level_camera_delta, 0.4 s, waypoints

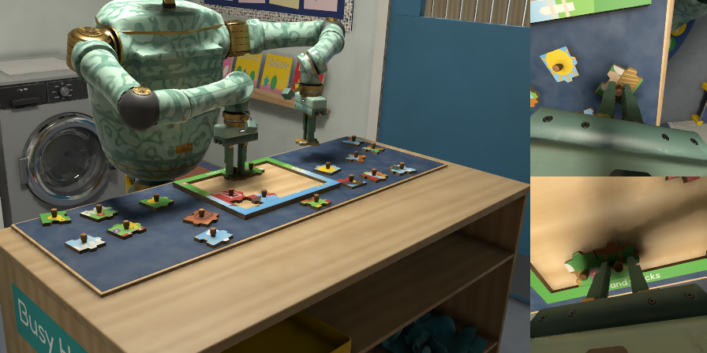R -63 522 1521, 0 100 -1, -75 -1 -66, 28. L 139 481 1701, 0 100 -1, -40 1 92, 11. Base. Camera 560, 1 34 94, 100 -3 0

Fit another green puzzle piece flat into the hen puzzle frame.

R496472496500500500500 L477495480500486500489 B500500500
